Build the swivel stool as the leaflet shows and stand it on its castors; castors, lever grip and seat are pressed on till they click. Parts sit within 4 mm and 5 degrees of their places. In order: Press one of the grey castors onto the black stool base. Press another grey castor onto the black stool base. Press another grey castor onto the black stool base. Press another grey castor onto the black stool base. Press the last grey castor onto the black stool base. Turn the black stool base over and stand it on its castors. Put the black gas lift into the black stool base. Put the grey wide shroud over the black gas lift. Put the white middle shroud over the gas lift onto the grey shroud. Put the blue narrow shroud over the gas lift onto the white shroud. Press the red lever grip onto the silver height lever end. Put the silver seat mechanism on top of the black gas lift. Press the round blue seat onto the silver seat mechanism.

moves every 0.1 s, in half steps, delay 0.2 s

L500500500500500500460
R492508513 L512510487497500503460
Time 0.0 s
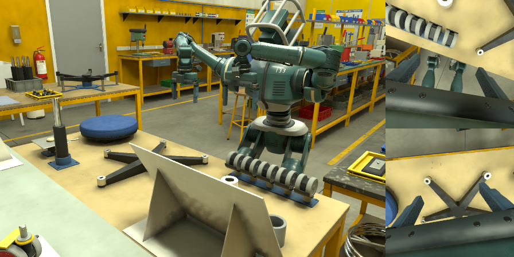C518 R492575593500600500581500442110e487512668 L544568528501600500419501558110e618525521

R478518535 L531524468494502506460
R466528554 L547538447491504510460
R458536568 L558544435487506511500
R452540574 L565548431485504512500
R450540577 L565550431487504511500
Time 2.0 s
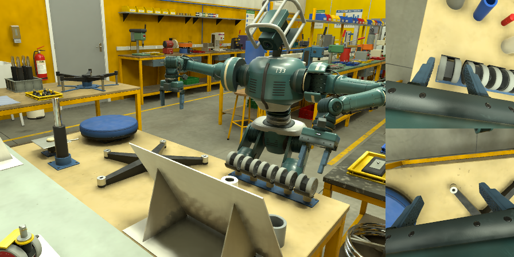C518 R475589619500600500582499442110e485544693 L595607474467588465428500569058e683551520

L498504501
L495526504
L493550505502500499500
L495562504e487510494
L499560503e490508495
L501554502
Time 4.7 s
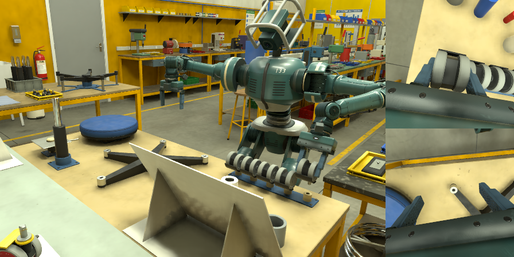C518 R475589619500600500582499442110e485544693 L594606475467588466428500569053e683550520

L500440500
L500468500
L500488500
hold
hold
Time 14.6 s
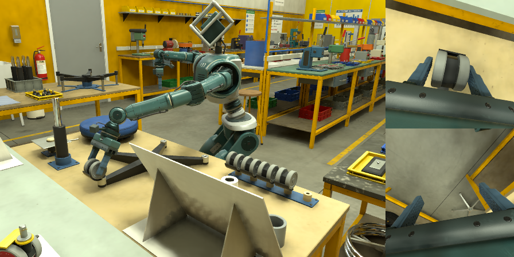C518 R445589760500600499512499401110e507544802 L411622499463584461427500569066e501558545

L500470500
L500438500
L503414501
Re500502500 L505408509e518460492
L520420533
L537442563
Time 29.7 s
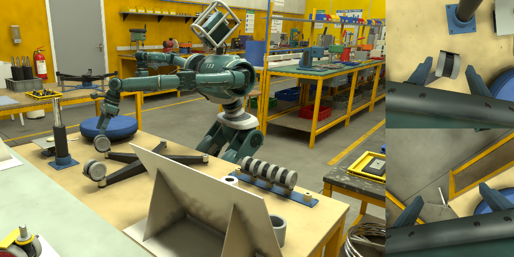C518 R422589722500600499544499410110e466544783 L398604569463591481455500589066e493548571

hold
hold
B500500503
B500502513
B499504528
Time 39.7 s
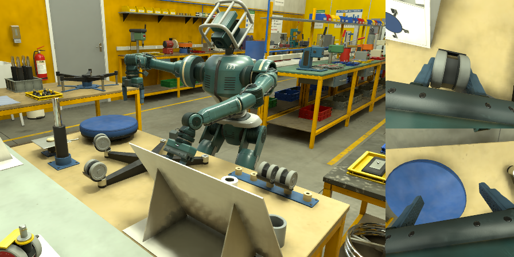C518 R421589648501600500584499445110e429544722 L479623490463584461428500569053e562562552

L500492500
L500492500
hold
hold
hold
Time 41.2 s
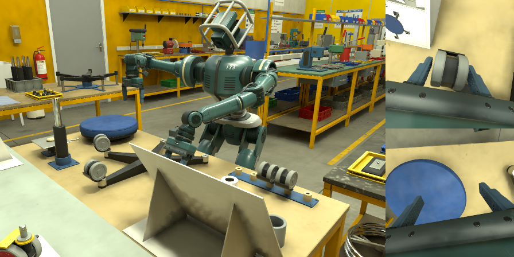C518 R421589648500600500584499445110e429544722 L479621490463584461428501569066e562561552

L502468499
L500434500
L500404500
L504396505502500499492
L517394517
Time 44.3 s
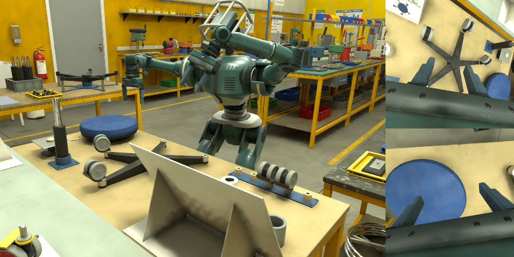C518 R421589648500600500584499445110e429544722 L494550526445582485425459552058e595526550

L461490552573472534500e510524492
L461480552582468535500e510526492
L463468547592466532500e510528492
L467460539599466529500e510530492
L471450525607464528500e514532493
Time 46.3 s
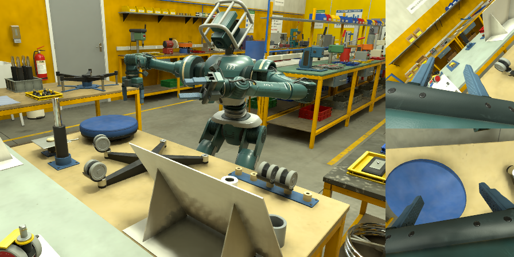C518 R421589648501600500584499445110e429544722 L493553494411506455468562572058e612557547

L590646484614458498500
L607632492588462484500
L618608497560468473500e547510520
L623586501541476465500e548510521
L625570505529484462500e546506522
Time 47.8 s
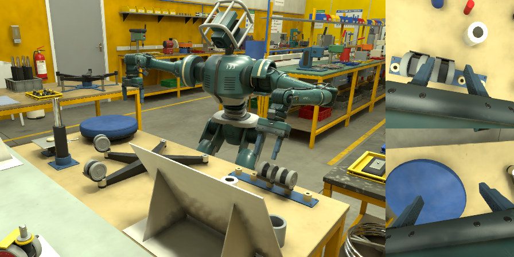C518 R421589648500600500584499445110e429544722 L566606499473592472427499568058e639562561

hold
L503502501501500497500
hold
hold
L497504499
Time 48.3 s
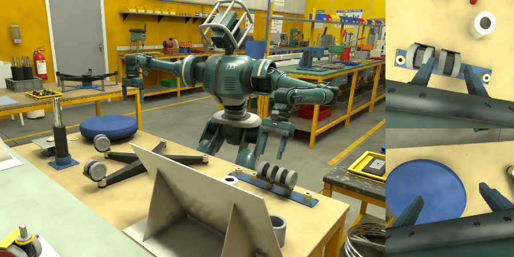C518 R421589648500600500584499445110e429544722 L569607500476594475427500569058e640562562

L496526499
L496552499500502500500
L496564501
L498562501
L501556502
L503548501
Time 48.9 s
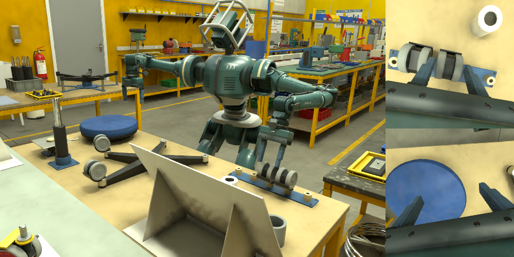C518 R421589648500600500584499445110e429544722 L568617500476594475428500569058e640565562

L503528501
L500510500
hold
L500500500498500501460
L500500500498500501460
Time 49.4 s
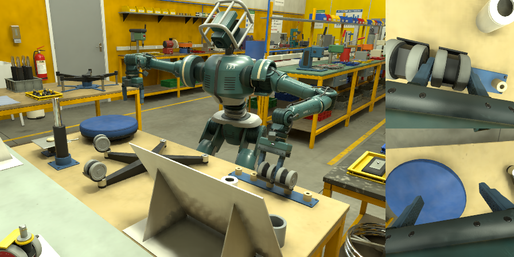C518 R421589648500600500584499445110e429544722 L568625501476594475428500569058e639566562

L500500500500500500460
L500500500502500499490
L500500500500500500490
L500500500500500500490
hold
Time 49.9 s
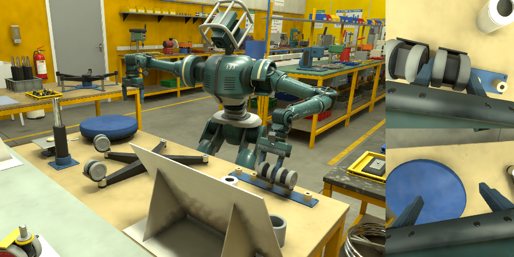C518 R421589648500600500584499445110e429544722 L568625501476594474428500569053e640566562

hold
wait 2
L500470500
L492444503
L469436526500506500500
L442454552500512500500
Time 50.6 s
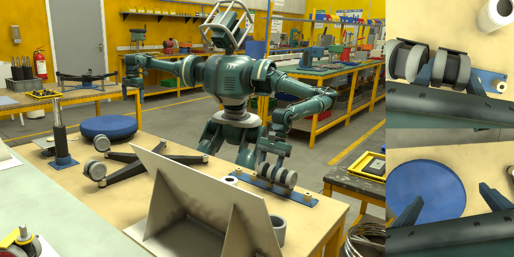C518 R421589647500600500584499445110e429544722 L568622500475593474428500569053e640565562

L426468568500514500500
L419474577503514501500
L418480580503516501500
L416484580500518500500
L416488580500518500500e453512474
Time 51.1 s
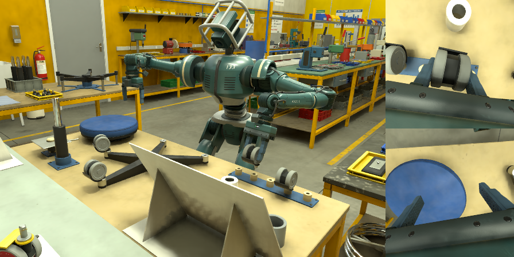C518 R421589648500600500584499445110e429544722 L551612516473594478436500577053e634566558

L416492580501516502500e444512473
L415494578501516502500e438512473
L416498580501518502500e428520476
L416498580501518502500e423520478
L416502580501516502500e415516481
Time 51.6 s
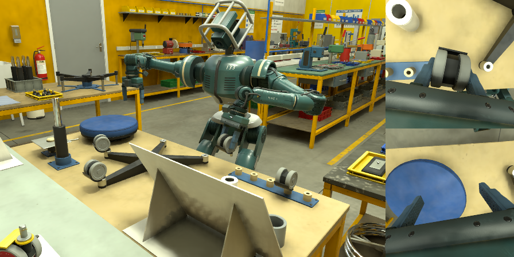C518 R421589648500600500584499445110e429544722 L529609537469593482448500586053e618570551

L414502581501516502500
L416502580499516503500
L416504580499518503500
L418506580499518503500
L416504580501516502500
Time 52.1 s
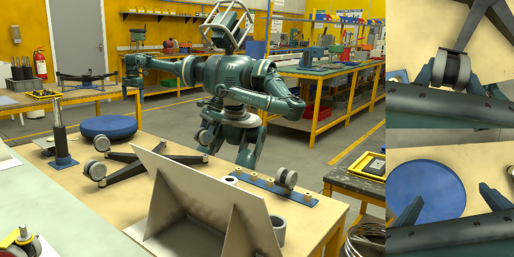C518 R421589648500600500584499445110e429544722 L507610558466593486462499592053e595575548

L416504580501516502500
L418502580499516503500
L418502581499516504500
L416500580499516504500e407496532
L420500579499516503500
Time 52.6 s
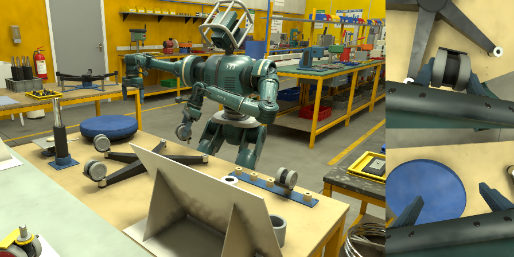C518 R421589648500600500584499445110e429544722 L485611580463592491476499597053e569578553

L432498566497514503500
L448498550499512503500
L471496527
L491498510501502502500
hold
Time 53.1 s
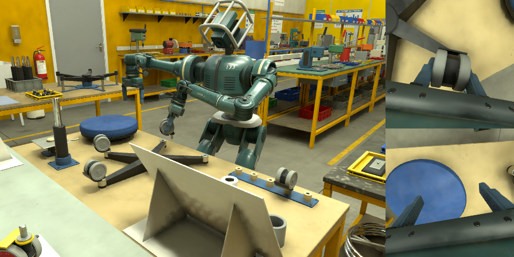C518 R421589648500600500584499445110e429544722 L467611597460592495489500599053e552577561

hold
L477502519
L456506537499500503500
L454510539
L466512531
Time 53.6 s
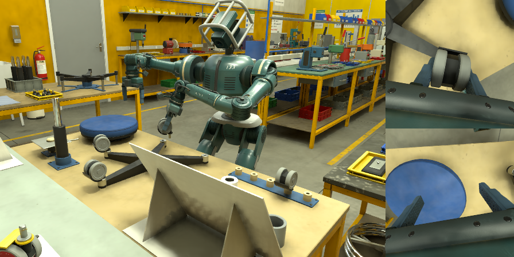C518 R421589648500600500584499445110e429544722 L463611600459591496489500599053e547577564

L483516517
L494522506
L500522500
L499522498
L500526500
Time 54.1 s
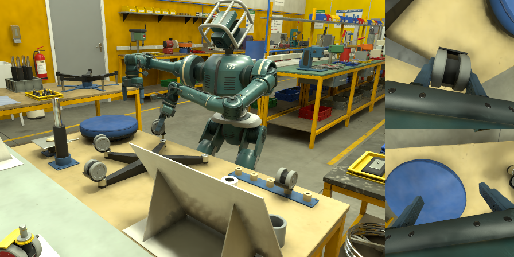C518 R421589648500600500584499445110e429544722 L457616605458591495489501599053e543579568

L502532499
L502534499
L500532500
L500520500
L501516497
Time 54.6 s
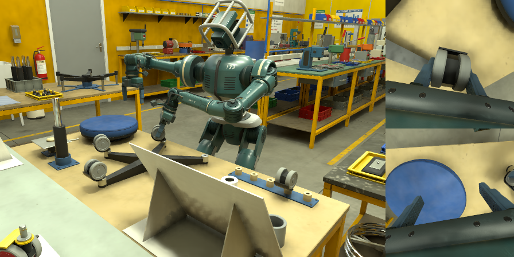C518 R421589648500600500584499445110e429544722 L457623605458591495489501599053e544582569

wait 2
L501508497
L501502497e504496494
L501498497
L499496498
L499496498
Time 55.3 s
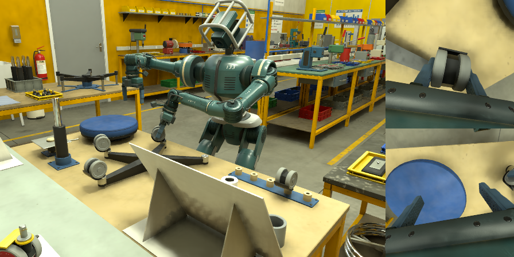C518 R421589648501600500584499445110e429544722 L457623605458591495489501599053e544581569

L499494498
hold
hold
hold
hold
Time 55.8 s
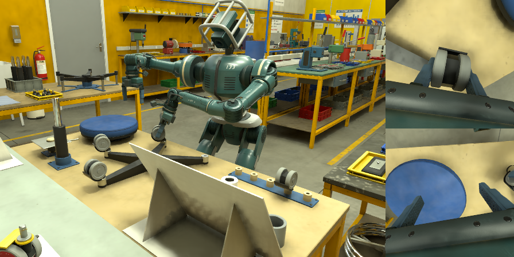C518 R421589648500600500584499445110e429544722 L457622605459591496489500599053e544581568

hold
L500496500
hold
hold
hold
L500498500499500503515
L500498500497500503513
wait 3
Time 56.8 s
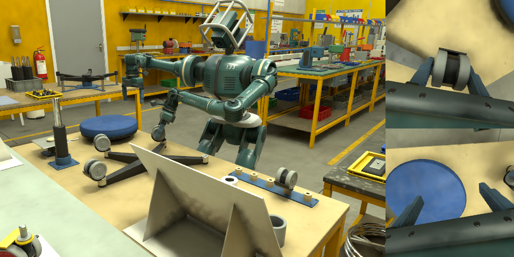C518 R421589648500600500584499445110e429544722 L457622605458591495489500599066e544581568

hold
hold
hold
L501502502
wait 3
L500466500
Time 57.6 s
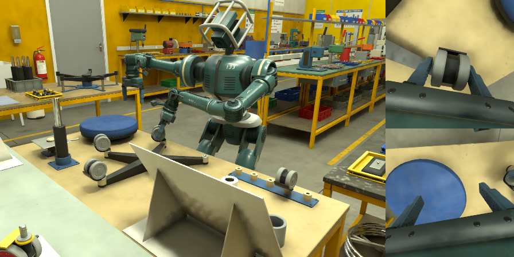C518 R421589648500600500584499445110e429544722 L457622605458590495489501599066e544581568

L500430500502500499492
L504404494
L517406483501496497500
L545438459501492497500
L571478435502490495500e563492449
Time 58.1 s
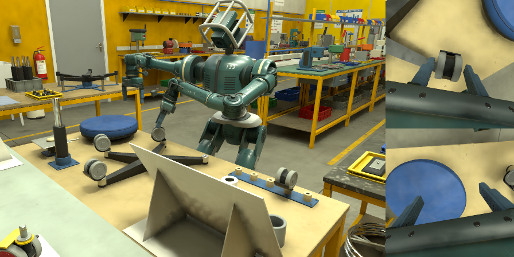C518 R421589648501600500584499445110e429544722 L459605604458591495488500599058e543574566

L584500420504488494500
L586504419502486495500
L587506421502486495500
L586508419504486494500
L585506417504486494500
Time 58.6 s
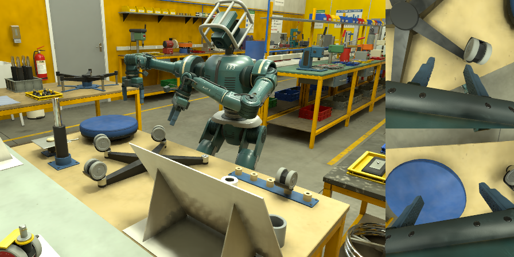C518 R421589648501600499584499445110e429544722 L480602585462592493478498597058e563574553

L587506421502486495500
L587506421502486493500
L586506419502486493500e597490487
L587506421502486495500e597486494
L587504421502486495500
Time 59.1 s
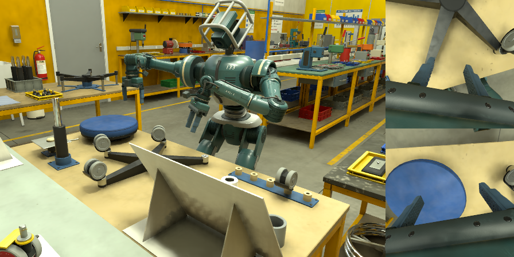C518 R421589648501600499584499445110e429544722 L502603563468594491465497594058e589574548

L585504422502486495500
L584504420502486495500
L587504421502486495500
L586504419501486496500
L585504422501486496500
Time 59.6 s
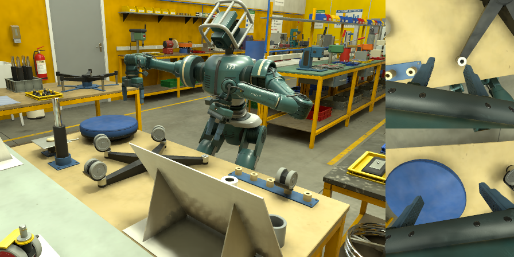C518 R421589648501600500584499445110e429544722 L525604542472596490453496588058e613571550

L585504422502486495500
L587504421501486496500
L587504421501486496500
L585504422500486494500
L584502420500486494500e530478513
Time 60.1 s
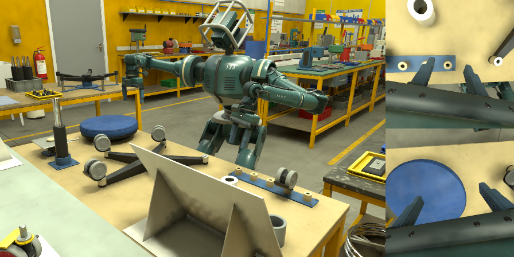C518 R421589648501600500584499445110e429544722 L548606521477597488443497582058e629568555

L587504421501486496500e525484512
L587502421501486496500e521490512
L585504422501486496500
L583504422501486496500
L571504435499488496500
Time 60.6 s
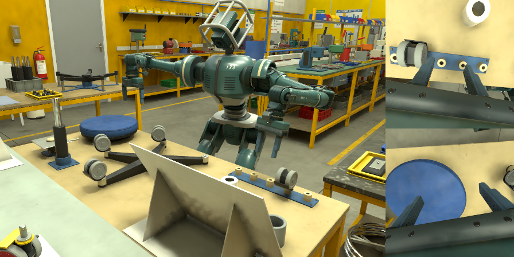C518 R421589648500600500584499445110e429544722 L571606500483598487433498574058e635564558

L554502449499490496500
L531500472
L509500490
hold
hold
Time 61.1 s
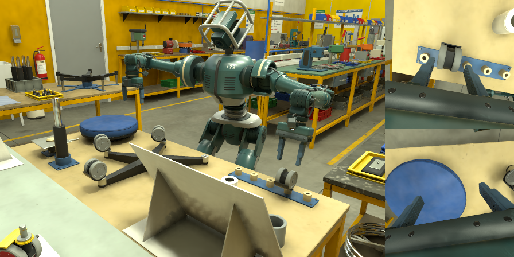C518 R421589648500600500584499445110e429544722 L582607489486598485428500569058e634564558

L497528499
L494554496
L496566495
L497560499
L501554502
L501548502
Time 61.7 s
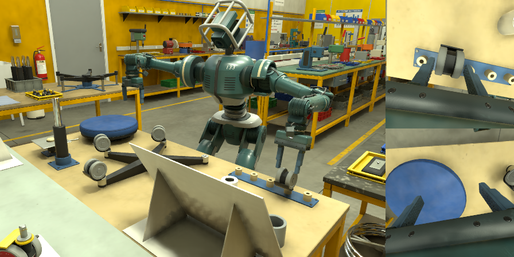C518 R421589648500600500584499445110e429544722 L582618488486598486428500569058e633568558

L503528501
L500510500
hold
L500500500500500500460
L500500500500500500460
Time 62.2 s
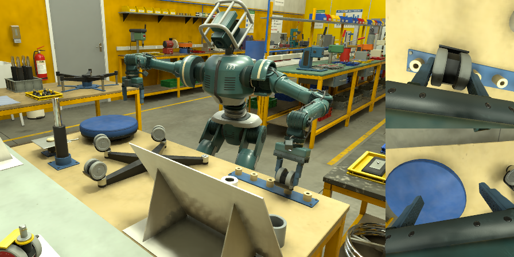C518 R421589648500600500584499445110e429544722 L582626489486598485428500569058e633569558

L500500500500500500460
L500500500500500500490
L500500500500500500490
L500500500500500500490
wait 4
L500472500
L492446503
L471446525498500501500e506482500
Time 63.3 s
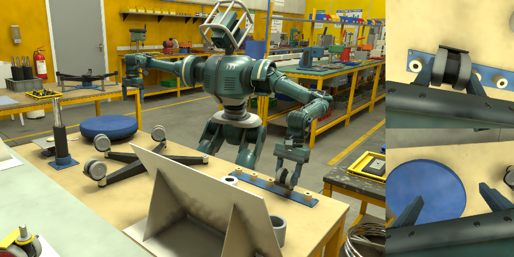C518 R421589648500600500584499445110e429544722 L582625489486598485428500569053e633569558

L443468554499500503500e510486503
L429484569
L423490576499500503500
L420492579
L420492581
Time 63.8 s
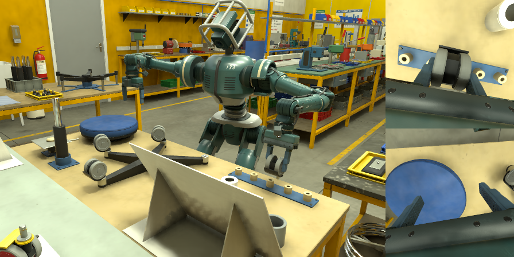C518 R421589648500600500584499445110e429544722 L570616500485598484427500569053e634567558

L420492579499500503500
L420494579
L422494580
L422492580501500502500e450512479
L420492579499500503500e446512479
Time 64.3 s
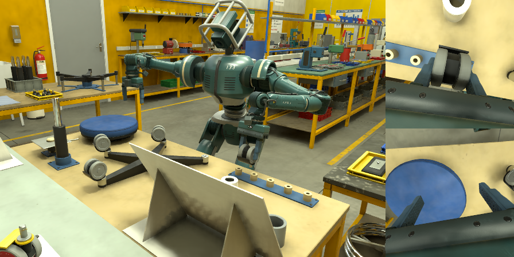C518 R421589648500600500584499445110e429544722 L549614521484597483427501569053e627571555

L420492579e435516478
L420494579499502503500e428518481
L423492576
L436494565
L449496549
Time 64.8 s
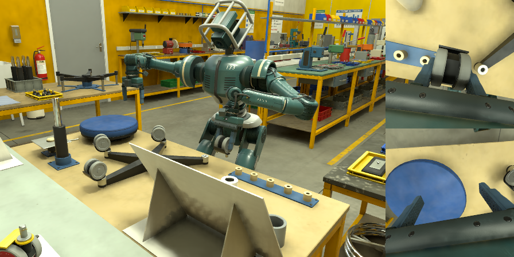C518 R421589648500600500584499445110e429544722 L528612542482597481428500569053e609575550

L472496529501500502500
hold
hold
hold
L475506507498500501500
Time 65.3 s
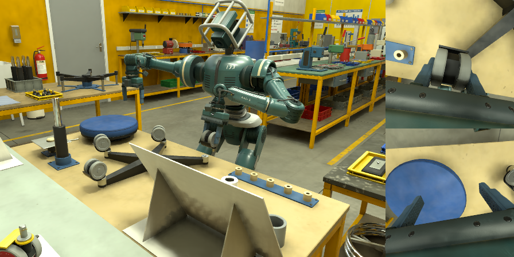C518 R421589648500600500584499445110e429544722 L519611551482597481428500569053e602576549

L452512515497500499500
L455516516497500499500
L472518510
L487520507
L496520501
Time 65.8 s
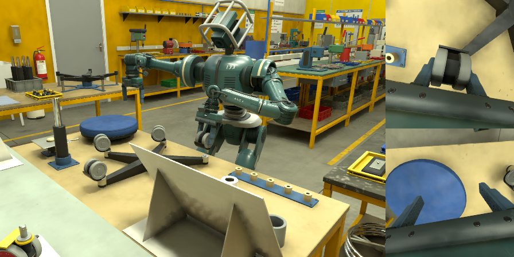C518 R421589648501600500584499445110e429544722 L511614553482596480428501569053e593578549

L500522500
L500522500
L500526500
L500530500
L500532500
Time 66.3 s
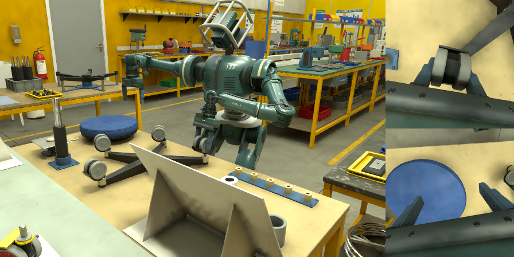C518 R421589648500600500584499445110e429544722 L510620554482596480428501569053e593581550

L500530500
L500524500
hold
hold
hold
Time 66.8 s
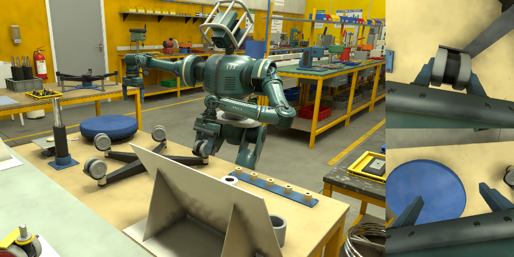C518 R422589648500600499584499445110e429544722 L511624554481596480428500569053e594583551

L500512500
L500502500
L500498500
L500496500
L500496500
L500494500
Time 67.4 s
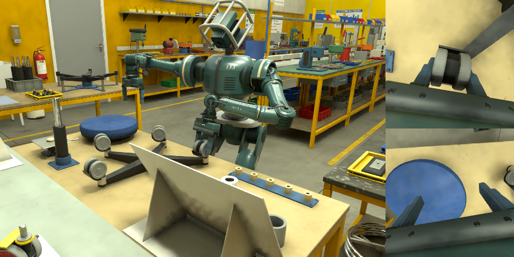C518 R421589648501600500584499445110e429544722 L510623554482596480428500569053e593583551

hold
hold
hold
L500496500498500501515
L501496502498500501513
hold
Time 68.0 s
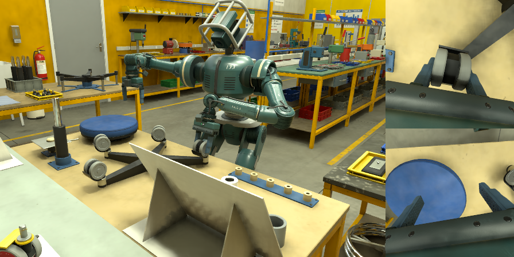C518 R421589648500600500584499445110e429544722 L510623554482596480428501569053e593582551

hold
hold
hold
L500468500e497482492
L502434499500500500540e493462486
L501406496501502504540e495456485
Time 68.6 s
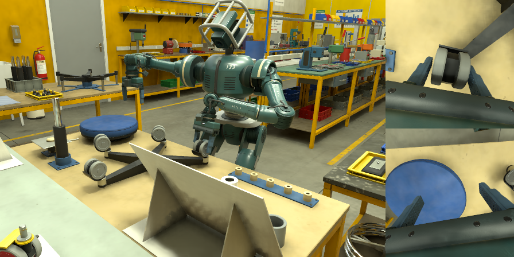C518 R421589648500600500584499445110e429544722 L510622554482596480428501569066e593581550

L501400491501506510539
L507412477502514525500
L510432461501522540500
L512442449501528551500
L515442446499532558500
